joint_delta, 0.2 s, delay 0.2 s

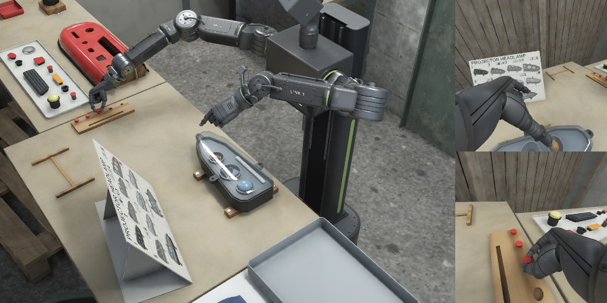R joints 99 61 -121 63 90 -27 65, 658 -502 30, 35 36 -86, 70 -71 -1, 5, tips 13 26 104, 13 50 105, 5 37 55, -8 33 50, -18 34 45. L joints 140 49 -118 115 100 -45 79, 501 83 280, 1 -54 -84, -100 0 -1, 60, tips 13 11 103, 13 -87 104, 5 -37 62, -8 -33 56, -18 -32 50. Torso joints 630. Base. Camera 1211 1171 1311, -42 -61 -67, -81 59 -3

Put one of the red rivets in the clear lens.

R560545514598470448491495t501507498i501495499m500501499r500501499l500501499 Lt500500500i500499500m500500500r500500501l500500500
